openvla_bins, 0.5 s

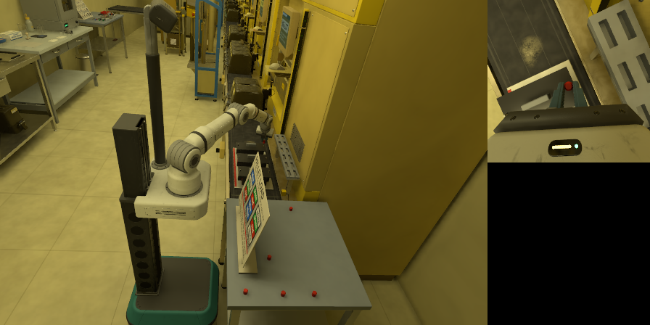R 143 -152 1953, 1 54 84, 95 25 -18, 16. Base. Camera 1048, 10 -82 -56

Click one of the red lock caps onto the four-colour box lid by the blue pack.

127 134 129 128 128 128 19 128 128 128
